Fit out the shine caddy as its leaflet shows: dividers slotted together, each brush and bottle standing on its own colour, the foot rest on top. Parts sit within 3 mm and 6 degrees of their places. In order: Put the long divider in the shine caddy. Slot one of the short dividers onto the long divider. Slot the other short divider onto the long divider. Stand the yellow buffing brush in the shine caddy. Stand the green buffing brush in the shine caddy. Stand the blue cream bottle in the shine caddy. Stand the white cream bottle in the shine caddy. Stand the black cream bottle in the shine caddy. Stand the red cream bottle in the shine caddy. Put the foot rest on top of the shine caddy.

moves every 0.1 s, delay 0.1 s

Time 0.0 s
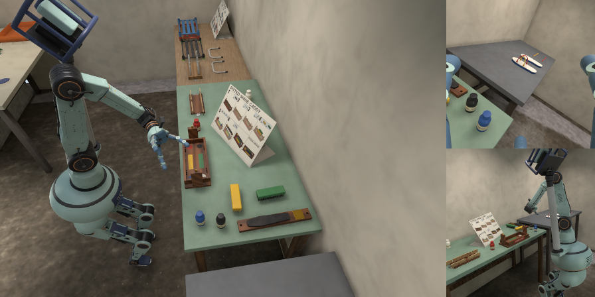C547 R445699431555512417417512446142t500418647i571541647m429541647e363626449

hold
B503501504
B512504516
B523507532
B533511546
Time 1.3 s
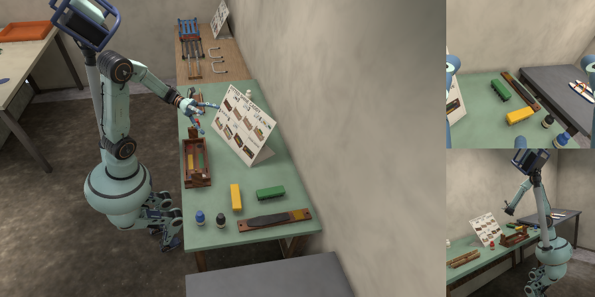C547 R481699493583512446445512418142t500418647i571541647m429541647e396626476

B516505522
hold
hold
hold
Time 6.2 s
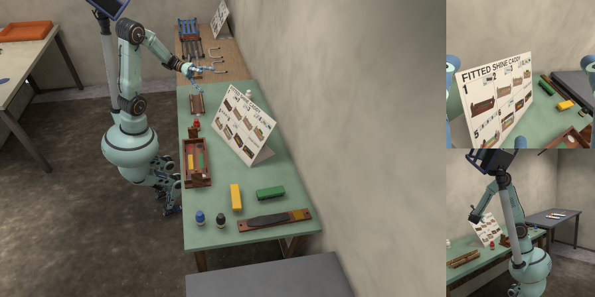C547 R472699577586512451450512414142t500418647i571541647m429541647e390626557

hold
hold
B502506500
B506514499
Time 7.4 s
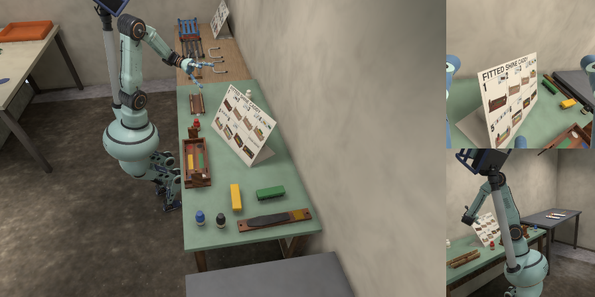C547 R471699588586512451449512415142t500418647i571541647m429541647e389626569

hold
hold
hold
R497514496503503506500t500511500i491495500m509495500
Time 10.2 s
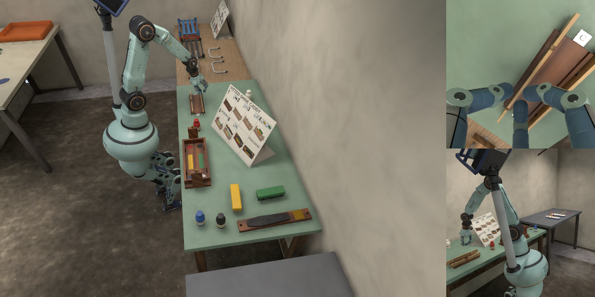C547 R460753622521597516404523485017t500480645i513508644m487508644e400630573

R498511506496500504500
R497520512494501508500
R497526515492501511500
R497528515492501512500
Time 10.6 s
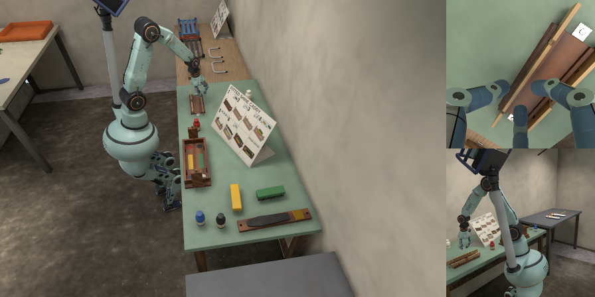C547 R459759625513599509402514485029t500477647i520511647m480511647e404633578

R497528512494501509500
R498527508496500506500
R499524504498500503500
R499520502499500501500
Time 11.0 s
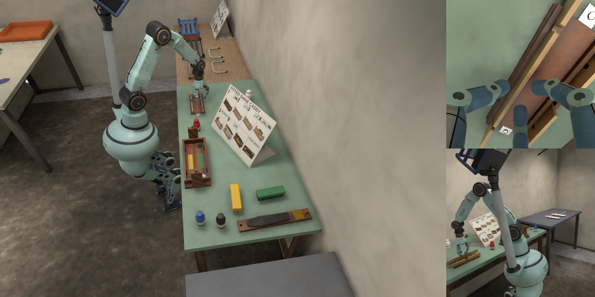C547 R458772629500600500401500485030t500477647i520511647m480511647e414641589

R499511500
hold
hold
hold
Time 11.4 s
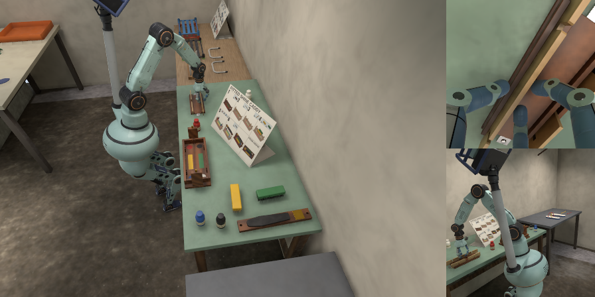C547 R457776629500600500401500485030t500477647i520511647m480511647e417644591

Rt500506500i496498500m504498500
hold
Rt500506500i495498500m505498500
Rt500506500i495497500m505497500
Rt500506500i496497500m504497500
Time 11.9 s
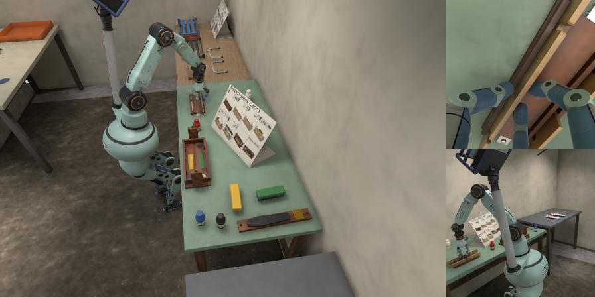C547 R457776629500600500401500485021t500482647i516509647m484509647e417644591

Rt500506500i495497500m505497500
Rt500506500i495497500m505497500
Rt500501499i499500499m505497499
Ri500500499m506496499
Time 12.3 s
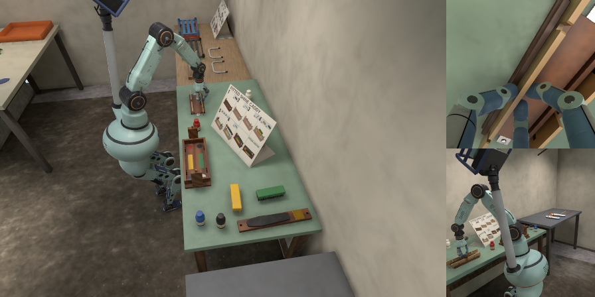C547 R457775629500600500401500485010t500488648i511507647m488507647e417644591

Rm506496499
Rm505496499
Rt500507497i494496497m507494495
Rt500519490i479487486m521486483
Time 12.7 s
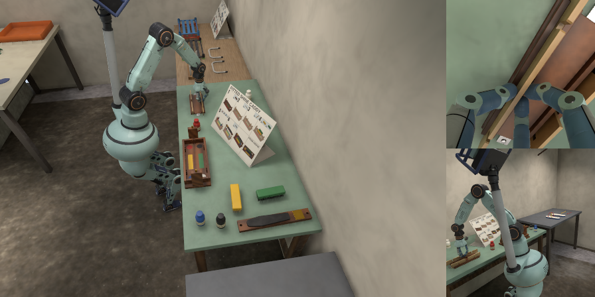C547 R457776629500600500401500485008t500486647i511507646m493506648e417644591

Rt500529481i469481473m531480469
R501491500t500531477i468481469m533479465
R501475500501501500500t500531478
R504461498503506498500
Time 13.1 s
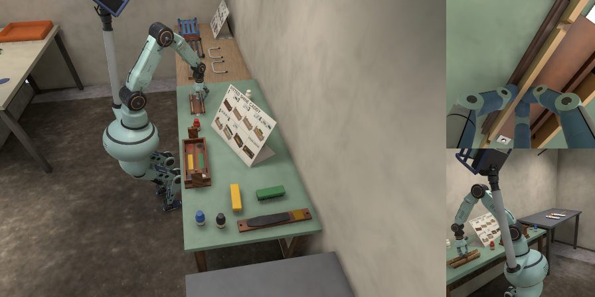C547 R457774629500600500401500485001t500489646i506505644m496505645e417644591

R509453495506513495500
R514450493509518493500
R517450492511521492500t500529479
R518451492512522492500
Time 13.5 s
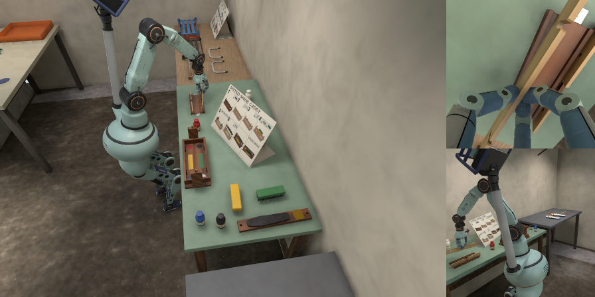C547 R461755628508599508400507502001t500490646i506505644m496505645e407634580

R518452492512523492500
R519451490512524492500
R519454487511523493500
R521457481510524494500
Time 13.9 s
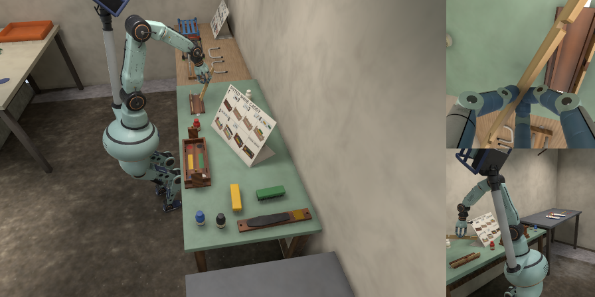C547 R470734625524595521409515538000t500490646i506505644m496505645e394627569

R523460474509525496500
R525465465507525498500
R526474455505525500500
R525481447505525502500
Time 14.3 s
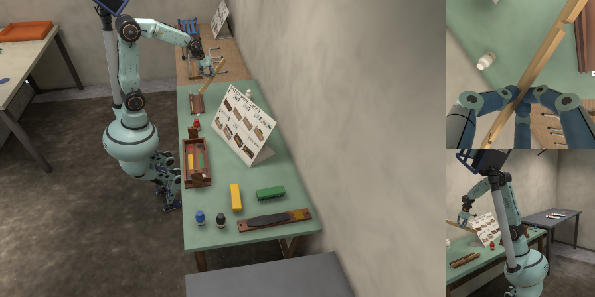C547 R480716614538590522429512570000t500490646i506505644m496505645e386624562

R521486443504524502500
R517490441504524501500
R514493440504525501500
R511496440504525502500
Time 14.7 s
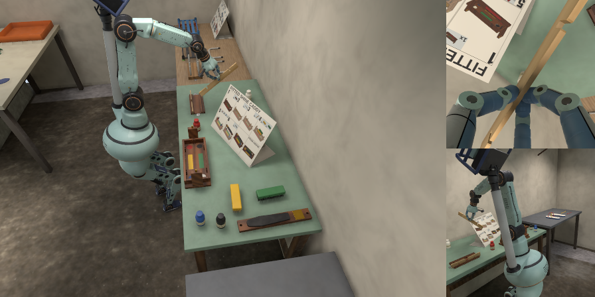C547 R490709590542590514459504591000t500490646i506505644m496505645e383624561

R508498438504525501500
R505500437504525501500
R501501438504524501500
R498503438504524500500
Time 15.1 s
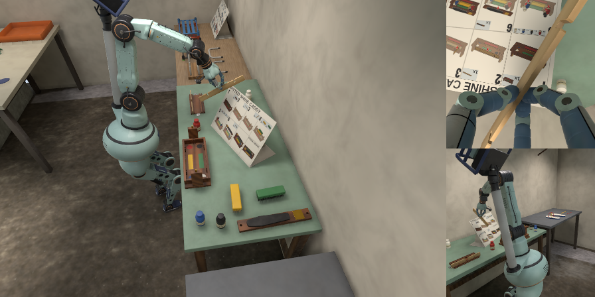C547 R495707563544590505495496600000t500490646i506505644m496505645e383624562

R494505438504525500500
R490506438504525500500
R487508440503524500500
R482510442503524500500
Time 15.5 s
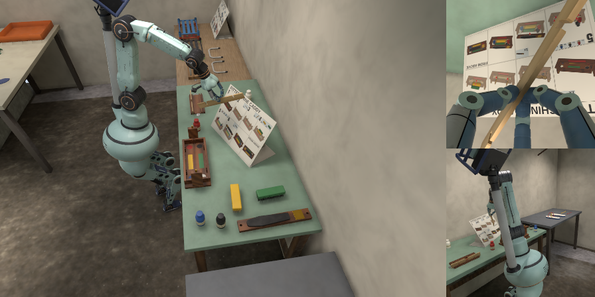C547 R493709536544590496531489594000t500490646i506505644m496505645e385624562

R476513443504525501500
R472517447505525502500
R470522454506525504500
R469529462507525507500
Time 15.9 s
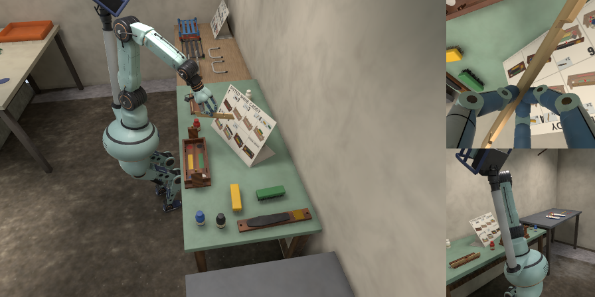C547 R483714511541591487562483576000t500490646i506505644m496505645e387625560

R472534471509523510500
R475538478510522512500
R478540482511521514500
R480542485511520514500
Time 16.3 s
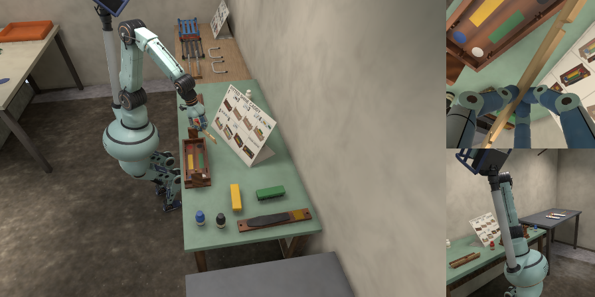C547 R471727498524596488587484547000t500490646i506505644m496505645e395626554

R482547487511518514500
R485548490509515511500
R490546493506511507500
R494540496503506504500
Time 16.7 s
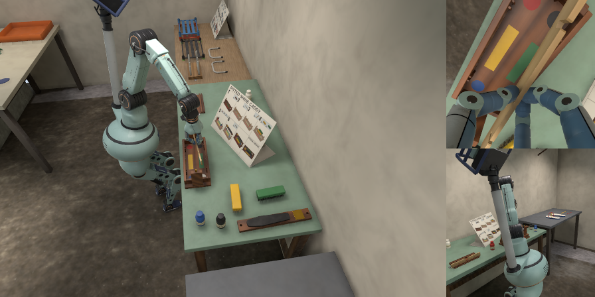C547 R463747492503600500598497521000t500490646i506505644m496505645e410632541

R498533499501502502500
R499524500
R500511500500500500500
R500502500
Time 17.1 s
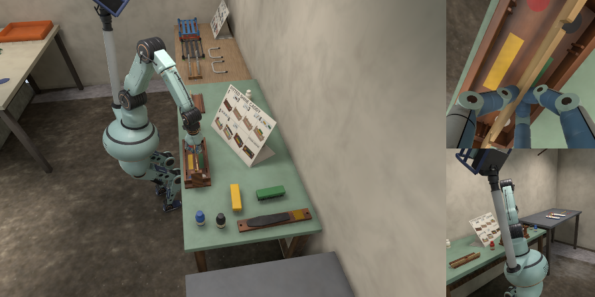C547 R461762491499600503599501515000t500490646i506505644m496505645e418638534

hold
hold
R499501498500502500500
R498503497501504500500
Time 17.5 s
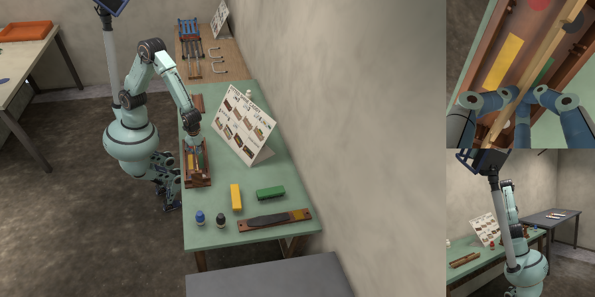C547 R461763491499600503599500515000t500490646i506505644m496505645e418638534

R498505498
R499507499501501500500
R500506498
R501503496
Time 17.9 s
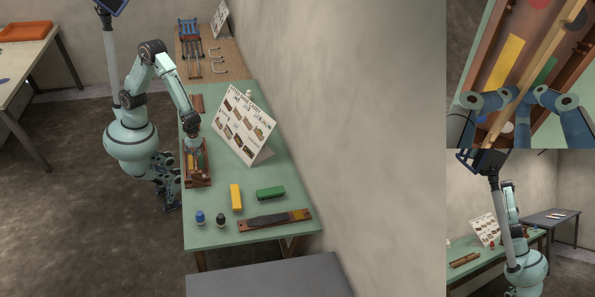C547 R460765490499600505599500511000t500490646i506505644m496505645e419639532

R500502498498500500500
R500503499497500500500
R501503500497500499500
R500503500498500499500
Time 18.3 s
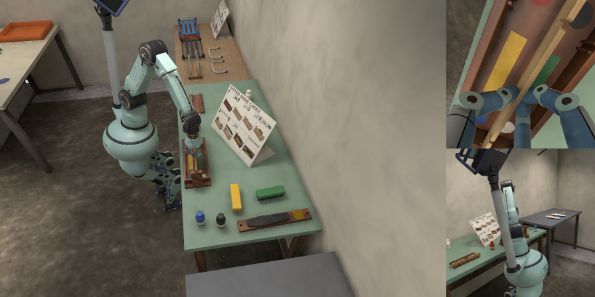C547 R460766490499600502599501511000t500490646i506505644m497505645e419640532

hold
R500501499499500500500
hold
hold
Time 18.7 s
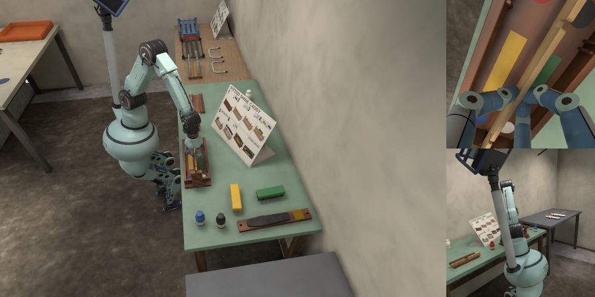C547 R460767490500600501599500511000t500490646i506505644m497505645e419639533

R500500500
R500501501
R500507501
R500512501
R500514500
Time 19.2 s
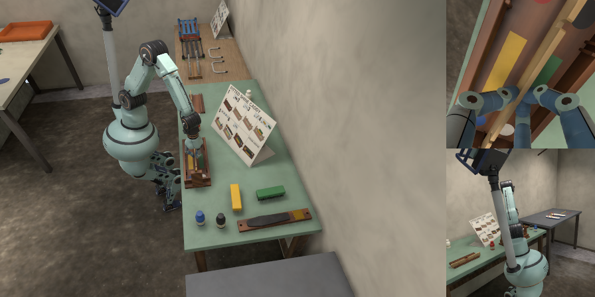C547 R460769490500600500599500511000t500490646i506505644m497505645e420640533

R500512500
R500508500
R500505501
hold
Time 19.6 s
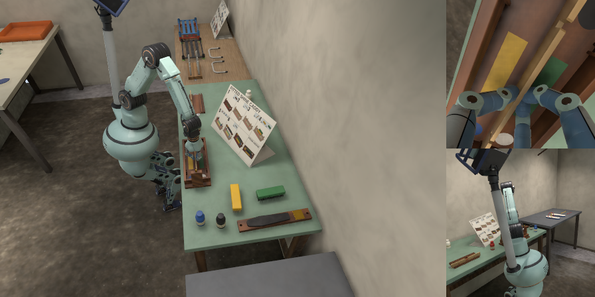C547 R460773490500600501599500511000t500490646i506505644m497505645e423642531

R500501500
hold
hold
R500500500
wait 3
R500501500t500519489i480487484m521485482
R500501500500501500500t500503499i496497498m504497498
Rt500498500i502501500m498501500
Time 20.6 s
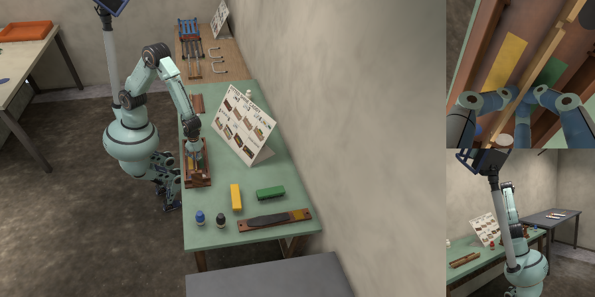C547 R460773490500600500599500511001t500489646i506505644m496505645e423642531

Rt500497500i504502500m496502500
R500502500500499501500t500494499i507503500m490504500
R500498500t500493500i507502501m489503500
R500483500i506502502m490502501
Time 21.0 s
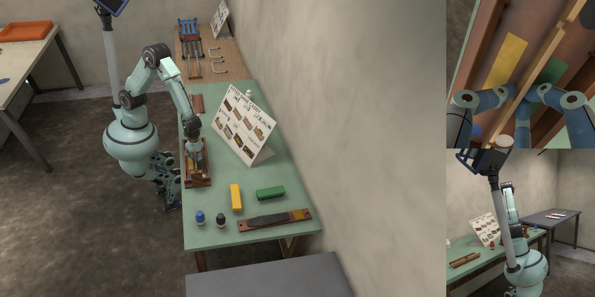C547 R460774490499600500599501511012t500484646i511508644m490508645e423643530

R500466501499500499500t500498501m495501501
R500453506498500498500
R502448514498500495500
R505455531495500489500
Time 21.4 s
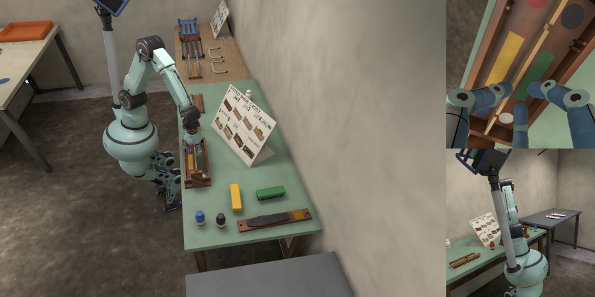C547 R461758492502600498599498511022t500481647i516509646m483510646e416636536

R508467547493500484500
R511479558494499482500
R514488561496499482500
R515494561499499484500
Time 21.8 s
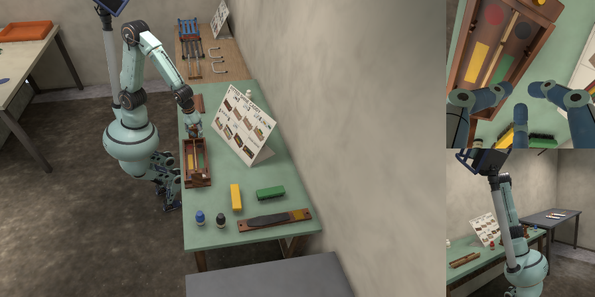C547 R465745513525596490596476513022t500481647i516509646m483510646e397627554

R514496561502499488500
R512498562505498493500
R511498564508498496500
R507498564508498499500
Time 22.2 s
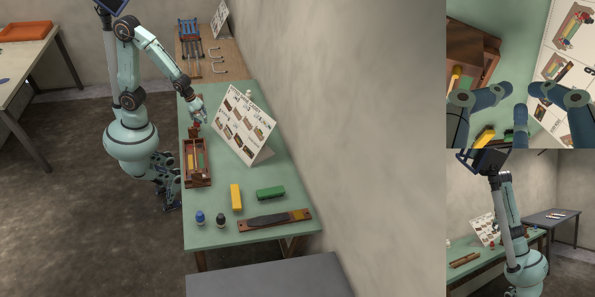C547 R471743539539592493591462513022t500481647i516509646m483510646e386625561

R503499564508497501500
R498499565508497502500
R495500565508498503500
R492500565508498503500
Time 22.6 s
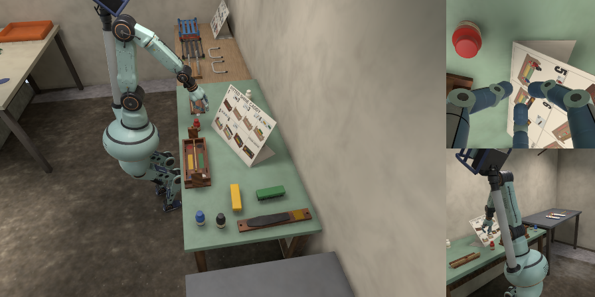C547 R471743567538592503591461512022t500481647i516509646m483510646e383624562

R489500564508498503500
R486501563508498503500
R483502563507497503500
R480502561507497503500
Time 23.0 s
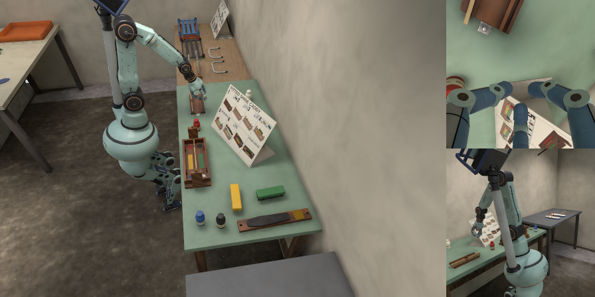C547 R465743594535593513593464510022t500481647i516509646m483510646e384624561

R476502560507498504500
R473503558506498504500
R470504558505498505500
R469507554504498506500
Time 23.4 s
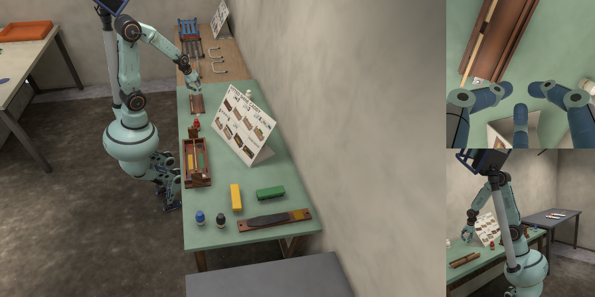C547 R454743619530593521594467510022t500481647i516509646m483510646e386625563

R470510551502498507500
R475513546500498507500
R480514541499499507500
R484514535499499506500
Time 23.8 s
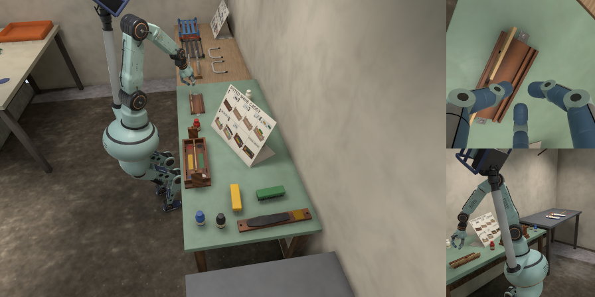C547 R441748640521595523596476512022t500481647i516509646m483510646e392627571

R488512528499499505500
R493507516499499504500
hold
hold
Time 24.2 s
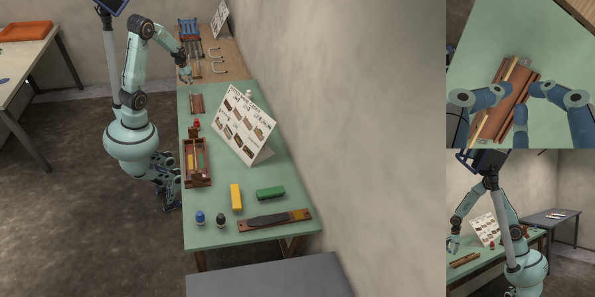C547 R436751649515597521598482513022t500481647i516509646m483510646e396630580

hold
R502512502496500503500t500496500i504502501m497502500
R503524504491500506500
R504530506488500508500
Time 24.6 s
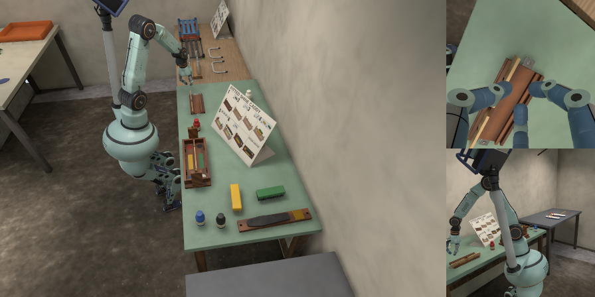C547 R437755649511598517598486514025t500479647i517510646m482511646e397631582

R503531505489500508500i502501500
R502531503491500506500
R501528502494500504500
R501523502497500502500
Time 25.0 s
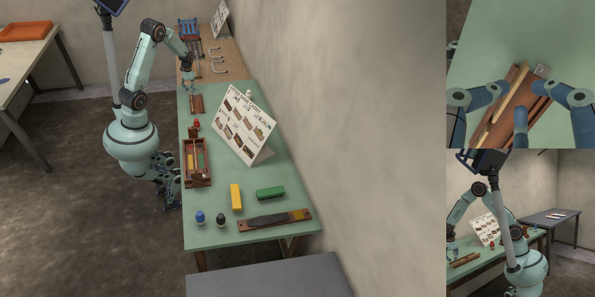C547 R437768651502600502599498515030t500477647i520511647m480512646e406641596

R501519501499500501500
R500511500
hold
hold
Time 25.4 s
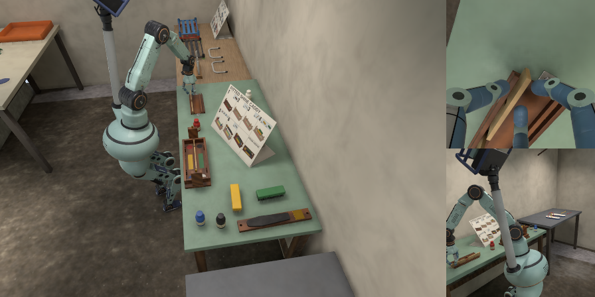C547 R437775651500600500599500515030t500477647i520512647m480512646e409645601

hold
Rt500505500i496497500m504497500
hold
Rt500505500i495497500
Rt500505500i495498500m504498500
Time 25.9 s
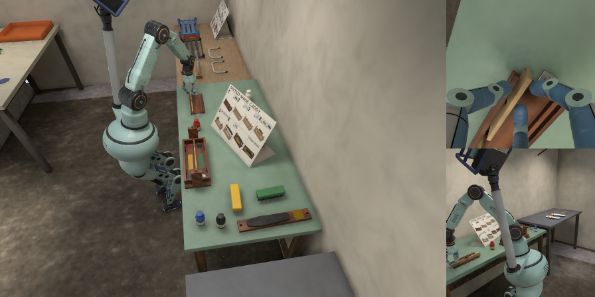C547 R437775651500600500599500515024t500480647i518510647m482510647e409645601

Rt500505500i495498500m504498500
Rt500505500i495497500m504498500
Rt500505500i495497500m504497500
Rt500505500i495497500m504497500
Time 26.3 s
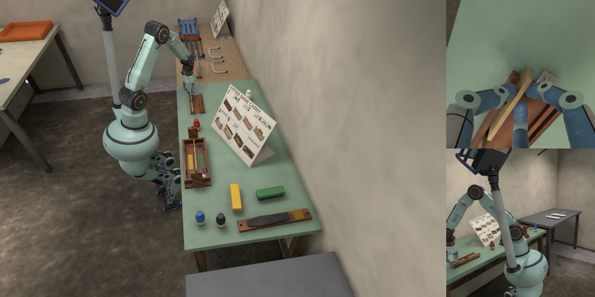C547 R437775651500600500599500515013t500486647i512507647m487508647e409645601

Rt500500499i500499500m505497500
Rm505497499
Ri501500499m506496499
Rm506496499
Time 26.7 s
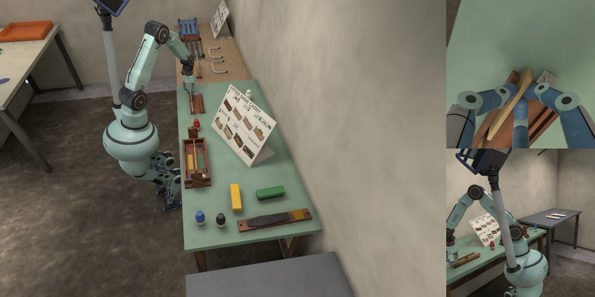C547 R437775651500600500599500515009t500486647i511506647m491506647e409645601

Ri497498499m502498499
Rt500513494i483490490m515490489
Rt500524485i471483476m527483475
Rt500531478i466480466m533480464
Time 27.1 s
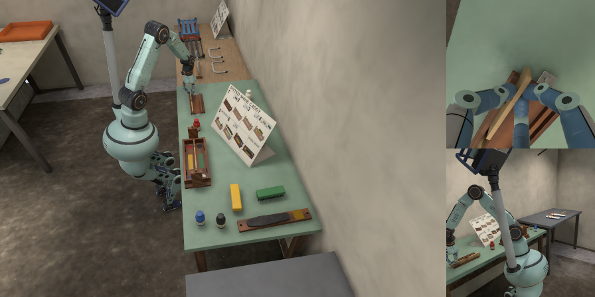C547 R437775651500600500599500515004t500486646i508505646m495504646e409645601

R500498500t500530479m533480465
R500485500i468481468m532480466
R501469499
R502454496502502498500
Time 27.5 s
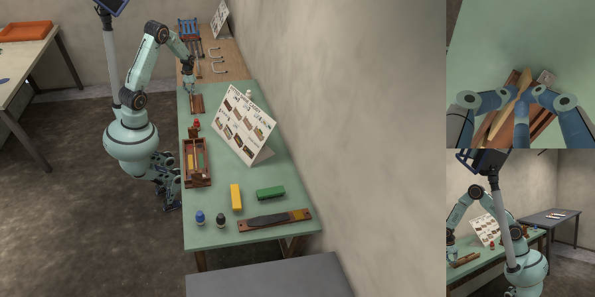C547 R438772651500600500599500515000t500488645i506504644m496504645e408644600

R504448492505504497500
R509446486509508494500
R514448480513511491500
R521451474515514489500
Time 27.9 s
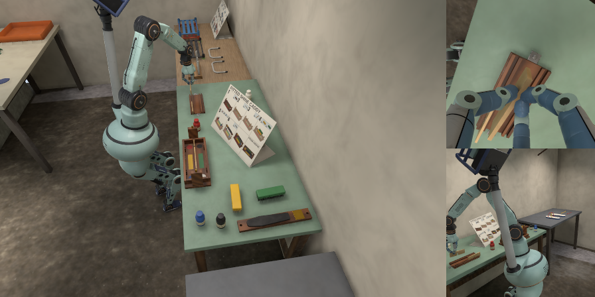C547 R440751648506600508599494509000t500488645i506504644m496504645e400633585

R527458471515515489500
R535469470512515490500
R542478467509515491500
R542486461506515494500
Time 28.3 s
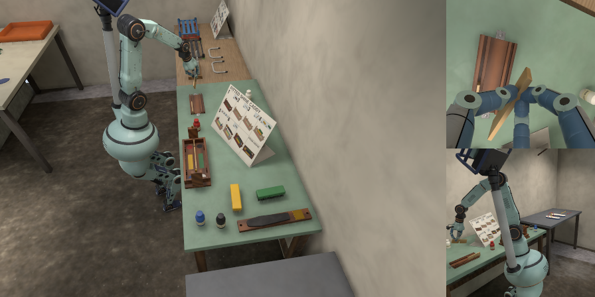C547 R452732637524593526597479484000t500488645i506504644m496504645e388625566

R538491455503516497500
R533494450501516498500
R528496447500515499500
R524497444500515500500
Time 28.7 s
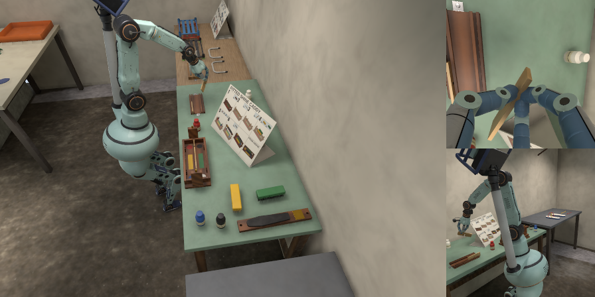C547 R469727618536590526589476461000t500488645i506504644m496504645e385624562

R521499443499515500500
R518500442499515500500
R515501442499515500500
R511502441499515500500
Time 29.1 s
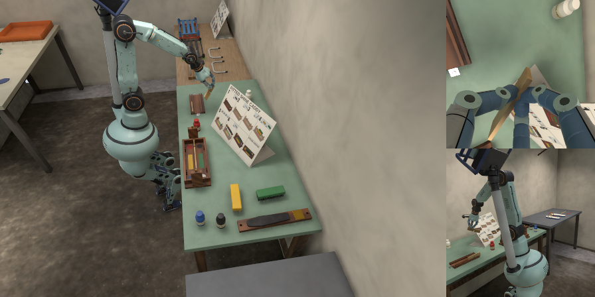C547 R479726594540590518578476443000t500488645i506504644m496504645e382624561

R508502441499515500500
R504503440499516500500
R501505439499515501500
R497507439499515501500
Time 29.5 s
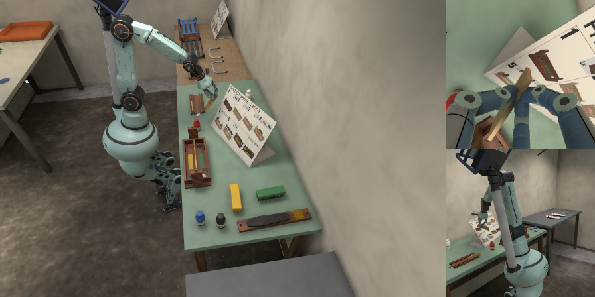C547 R483727568544590509563476426000t500488645i506504644m496504645e382624562

R493508439499516502500
R488510442499515503500
R483513443500515506500
R479520448502516509500
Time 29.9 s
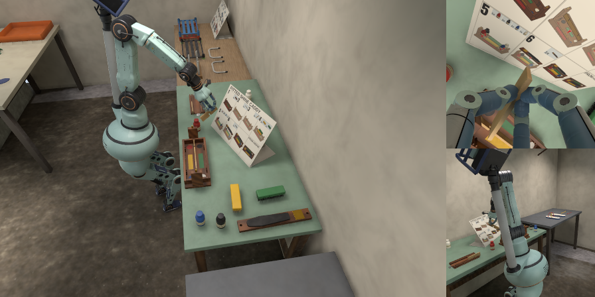C547 R481729542542591499546478414000t500488645i506504644m496504645e384624562

R478528453503516512500
R478536461505515515500
R479540468506514516500
R482540474505512515500
